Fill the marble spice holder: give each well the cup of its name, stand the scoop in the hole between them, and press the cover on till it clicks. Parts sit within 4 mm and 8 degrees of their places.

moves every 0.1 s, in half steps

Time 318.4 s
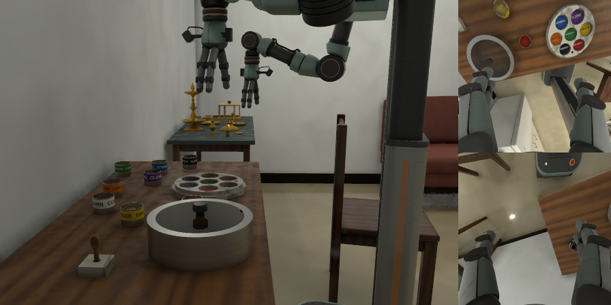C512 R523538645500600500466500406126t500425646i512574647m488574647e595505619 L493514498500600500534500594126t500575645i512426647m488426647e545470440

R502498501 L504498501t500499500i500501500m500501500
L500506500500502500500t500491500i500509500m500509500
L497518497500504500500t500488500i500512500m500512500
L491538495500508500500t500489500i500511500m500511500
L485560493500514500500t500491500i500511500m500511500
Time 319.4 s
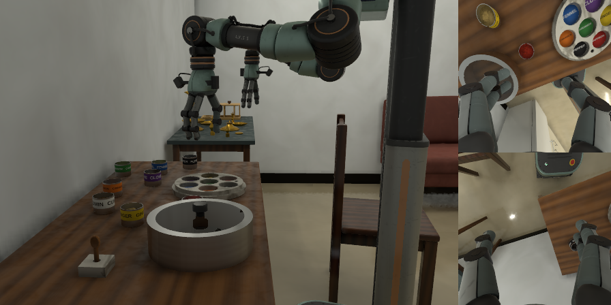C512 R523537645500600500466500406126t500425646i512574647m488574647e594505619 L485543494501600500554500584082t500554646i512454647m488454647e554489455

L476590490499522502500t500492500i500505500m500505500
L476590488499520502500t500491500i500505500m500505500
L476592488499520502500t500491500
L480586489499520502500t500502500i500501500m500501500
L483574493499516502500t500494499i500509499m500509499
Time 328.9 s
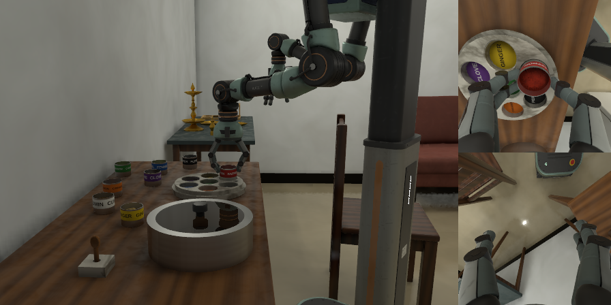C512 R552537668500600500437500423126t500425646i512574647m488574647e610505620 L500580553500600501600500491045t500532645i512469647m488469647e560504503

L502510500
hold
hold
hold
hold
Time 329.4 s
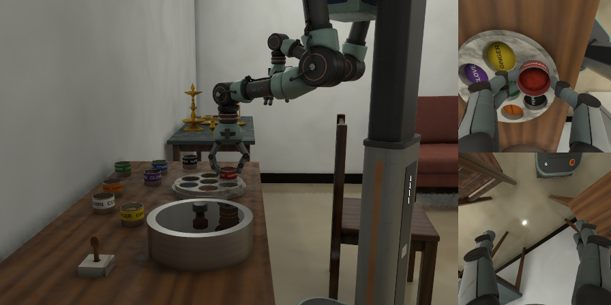C512 R552538668500600500437500423126t500425646i512574647m488574647e610505620 L500581553500600501600500491045t500532645i512469647m488469647e560504503

hold
hold
L500500498
hold
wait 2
L500498498t500492499i500506499m500507499
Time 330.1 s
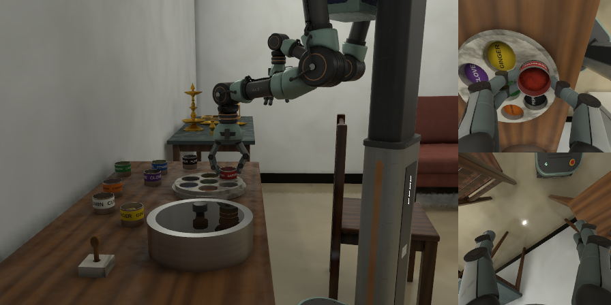C512 R552538668500600500437500423126t500425646i512574647m488574647e610505620 L500581553500600501600500491045t500532645i512470646m488469647e560504503

L500496498t500501500i500501500m500501500
Lt500501500i500498500m500498500
L502498500t500502500i500497500m500497500
Lt500503500i500496500m500496500
L502496500t500506500i500493500m500493500
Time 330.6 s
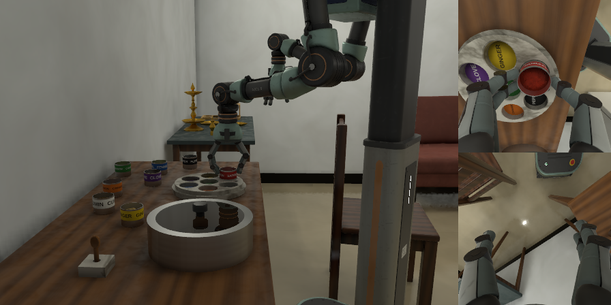C512 R552538668500600500437500423126t500425646i512574647m488574647e610505620 L500581553500600501600500491051t500535646i512467647m488466647e560504503

L502486500
L502472498500502500500m500496500
L498458492500510500500i500498500
L490452484500518500500
L475464467500524500500
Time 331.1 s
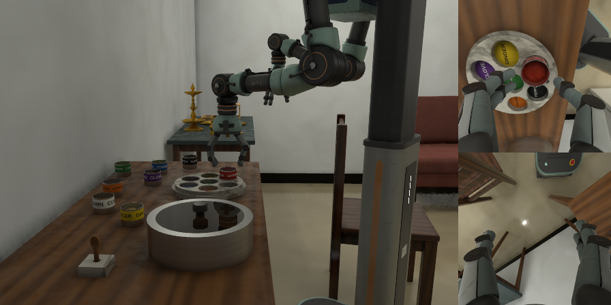C512 R552538668500600500437500423126t500425646i512574647m488574647e610505620 L499574551500600501599500485061t500540646i512461647m488461647e559503500

L460480447500530500500
L450492431500534500500
L446498428500536500500
L444500424500538502500
L444498426500536500500
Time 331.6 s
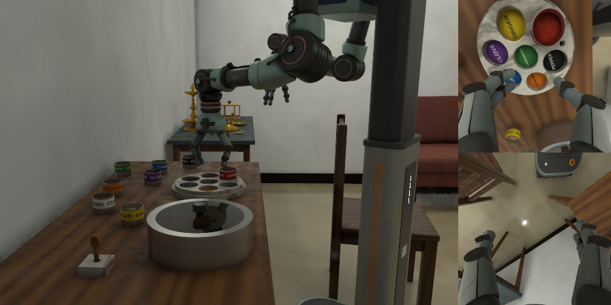C512 R552537668500600500437500423126t500425646i512574647m488574647e610505620 L486571535500600500590500456062t500540646i512461647m488461647e543497481

L446498428500536500500
L444498428500538500500
L444500426500538502500
L444500426500538502500
L446500428498536500500
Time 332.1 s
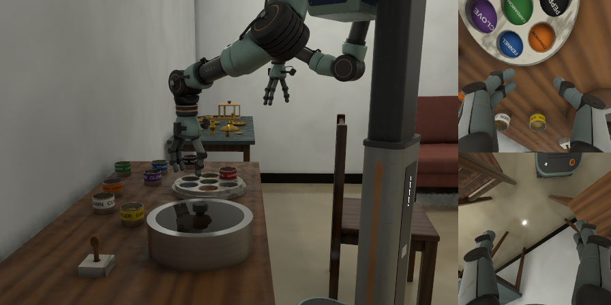C512 R552537668500600500437500423126t500425646i512574647m488574647e610505620 L471572516500600500570501428062t500540646i512461647m488461647e527484467

L446498428498536500500
L446498428500538500500
L446498426500538502500
L446498426500538502500
L446498428500538500500
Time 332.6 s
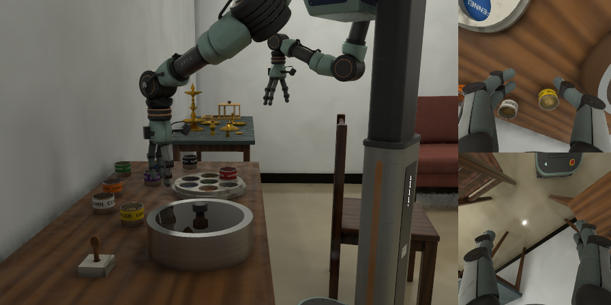C512 R552537668500600500437500423126t500425646i512574647m488574647e610505620 L456572496500600500542500409062t500540646i512461647m488461647e517474462

L446498428498538500500
L446498432498536502500
L456504441500530502500
L469512457500520500500
L483520474500510500500
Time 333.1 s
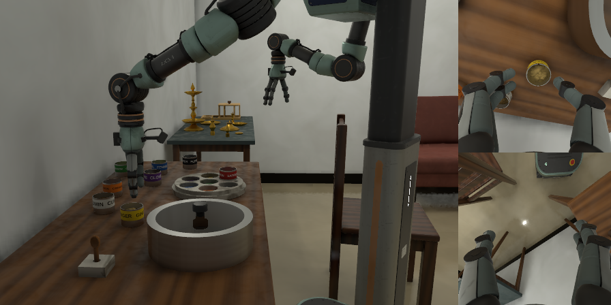C512 R552537668500600500437500423126t500425646i512574647m488574647e610505620 L443573480500600500515500401062t500540646i512461647m488461647e510474466

L494522488
L500518496
L502512498498500502500
hold
hold
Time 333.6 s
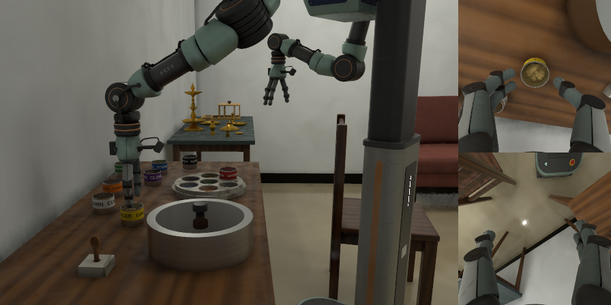C512 R552537668500600500437500423126t500425646i512574647m488574647e610505620 L442578478500600500514500401062t500540646i512461647m488461647e510478470

hold
hold
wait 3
L502508498
L502518498
L502526500
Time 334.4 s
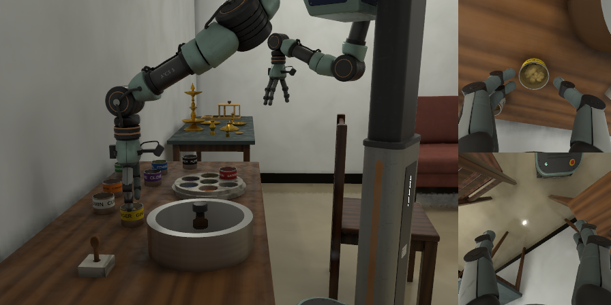C512 R552537668500600500437500423126t500425646i512574647m488574647e610505620 L442581478499600500514500401062t500540646i512461647m488461647e509479472

L502528502
L504520502500500500500
L504512500
L502502500500500500500
L502500500
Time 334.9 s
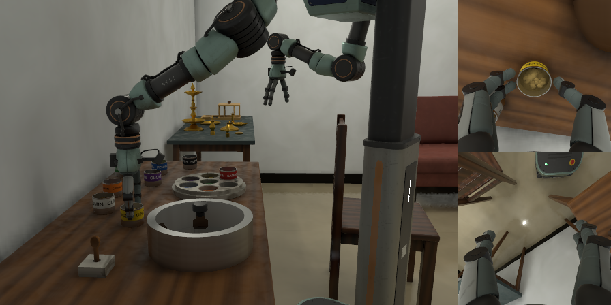C512 R552537668500600500437500423126t500425646i512574647m488574647e610505620 L442585478500600500514500401062t500540646i512461647m488461647e508482476

hold
hold
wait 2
Lt500495500i500505500m500505500
hold
Lt500495500i500505500m500505500
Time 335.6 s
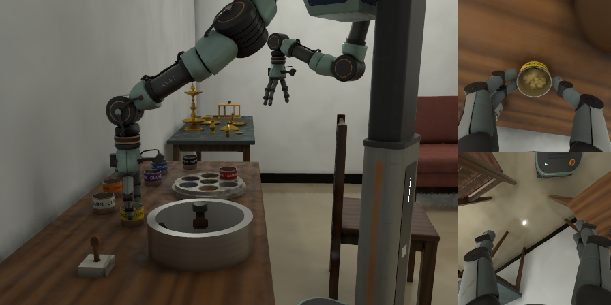C512 R552537668500600500437500423126t500425646i512574647m488574647e610505620 L442585478500600500514500401054t500536646i512465647m488465647e508482477

Lt500495500i500505500m500505500
Lt500495500i500505500m500505500
Lt500495500i500505500m500506500
Lt500500499i500501500m500506500
Lt500494499i500504499m500504499
Lt500487497i500509498m500508498
Lt500482495i500512497m500511497
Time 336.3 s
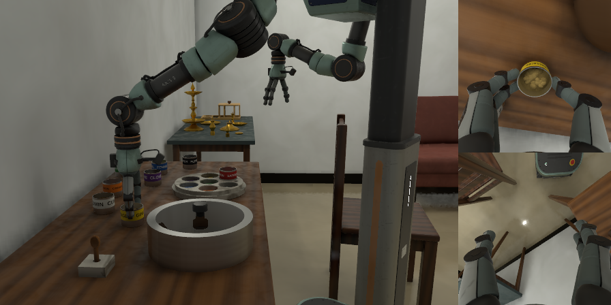C512 R552537668500600500437500423126t500425646i512574647m488574647e610505620 L442585478500600500514500401047t500533646i512469647m488469647e508482477

L502490502
L504478502t500483495i500513497m500512497
L506462508t500484496m500513497
L515448520
L527444541
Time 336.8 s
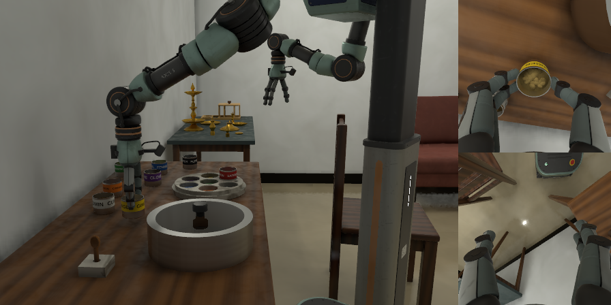C512 R552537668500600500437500423126t500425646i512574647m488574647e610505620 L442579480500600500514500401045t500531645i512469646m488469647e510479470

L538450567
L546466585
L551476595502498500500
L555486600
L555488602
